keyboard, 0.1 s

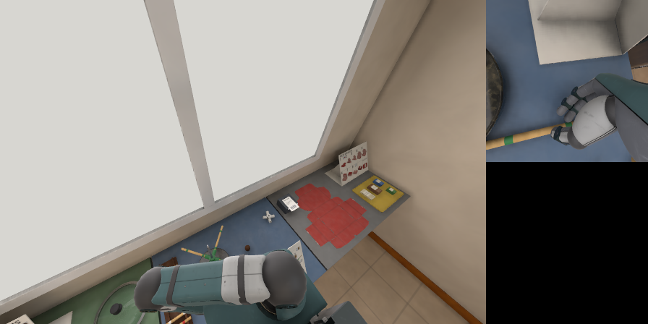R -153 1123 126, -56 80 23, 74 60 -30, 18, tips 16 30 124, 24 64 125, 7 64 126. Base. Camera 1166, 0 67 74, 100 0 0

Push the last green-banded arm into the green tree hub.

> f5
